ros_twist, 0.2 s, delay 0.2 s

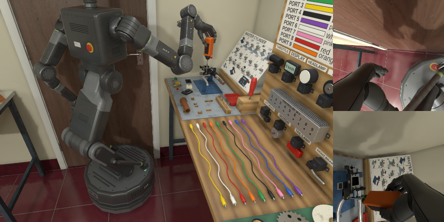R 484 -410 1122, -6 -50 -87, 100 -10 -1, 36, tips 15 21 124, 22 71 125, 4 72 125, -12 72 122, -28 66 109. L -70 258 531, -11 -55 -83, 5 -84 54, 96, tips 15 12 123, 21 -106 124, 4 -106 125, -13 -107 122, -28 -104 102. Base. Camera -747 -974 1484, 69 49 -54, 58 -82 0

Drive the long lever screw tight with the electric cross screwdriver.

right_twist: {linear: {x: -0.002, y: 0.002, z: -0.019}, angular: {x: 0.00, y: 0.00, z: 0.00}}
right_gripper: {position: 0.021}
right_thumb: {thumb_x: 0.000, thumb_y: 0.000, thumb_z: 0.000}
right_index: {index_x: 0.000, index_y: 0.000, index_z: 0.000}
right_middle: {middle_x: 0.000, middle_y: 0.000, middle_z: 0.000}
right_ring: {ring_x: 0.000, ring_y: 0.000, ring_z: 0.000}
right_little: {little_x: 0.000, little_y: 0.000, little_z: 0.000}
left_twist: {linear: {x: -0.001, y: 0.002, z: -0.001}, angular: {x: 0.00, y: 0.00, z: 0.00}}
left_gripper: {position: 0.096}
left_thumb: {thumb_x: 0.000, thumb_y: 0.000, thumb_z: 0.000}
left_index: {index_x: 0.000, index_y: 0.000, index_z: 0.000}
left_middle: {middle_x: 0.000, middle_y: 0.000, middle_z: 0.000}
left_ring: {ring_x: 0.000, ring_y: 0.000, ring_z: 0.000}
left_little: {little_x: 0.000, little_y: 0.000, little_z: 0.000}
cmd_vel: {linear: {x: 0.000, y: 0.000}, angular: {z: 0.00}}
